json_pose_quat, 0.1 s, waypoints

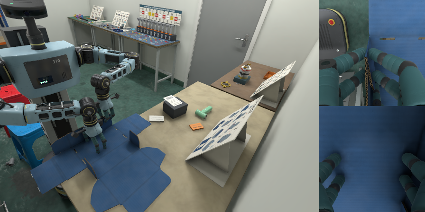R 475 -8 816, 0 -1 -100, -100 1 0, 85, tips 19 -51 131, 19 50 131, -19 52 131, -19 -51 131. L 412 112 865, 7 0 -100, 100 -3 7, 0, tips 18 1 129, 19 -13 130, -19 -13 128, -19 7 127. Base. Camera 1045 -247 1460, -50 64 -58, 75 65 7
{"right": {"position": [0.475, -0.008, 0.816], "rotation": [0.002, 0.703, -0.711, 0.003], "gripper": 0.085, "thumb": [0.019, -0.051, 0.131], "index": [0.019, 0.050, 0.131], "middle": [-0.019, 0.052, 0.131], "ring": [-0.019, -0.051, 0.131]}, "left": {"position": [0.412, 0.112, 0.865], "rotation": [0.026, 0.718, 0.695, 0.024], "gripper": 0.000, "thumb": [0.018, 0.001, 0.129], "index": [0.019, -0.013, 0.130], "middle": [-0.019, -0.013, 0.128], "ring": [-0.019, 0.007, 0.127]}, "base": [0.000, 0.000, 0.000]}

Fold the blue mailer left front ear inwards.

{"right": {"position": [0.475, -0.008, 0.811], "rotation": [0.000, 0.704, -0.710, 0.002], "gripper": 0.089, "thumb": [0.019, -0.051, 0.130], "index": [0.019, 0.054, 0.131], "middle": [-0.019, 0.051, 0.131]}, "left": {"position": [0.413, 0.112, 0.866], "rotation": [0.023, 0.718, 0.696, 0.022], "thumb": [0.018, -0.010, 0.122], "index": [0.019, 0.007, 0.120], "middle": [-0.019, 0.000, 0.123], "ring": [-0.019, -0.003, 0.121]}, "base": [-0.001, 0.000, 0.000]}
